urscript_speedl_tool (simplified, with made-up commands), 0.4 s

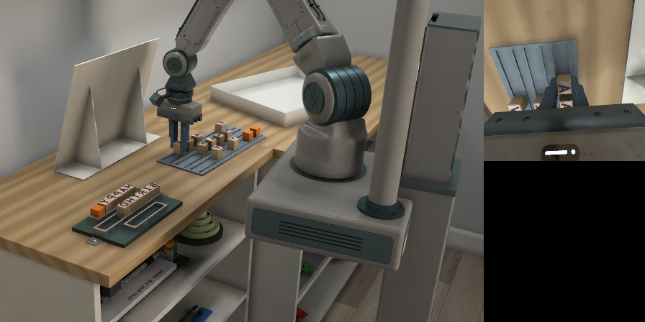R -129 669 1611, 0 100 0, -85 0 52, 21. Base. Camera 1505, 2 40 92, 100 -5 0

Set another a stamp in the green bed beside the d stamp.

speedl(in_tool([0.104, -0.034, -0.137, 0.00, 0.00, -0.01]), a=5)
rq_move(225)
set_base([0.000, 0.000, 0.000])
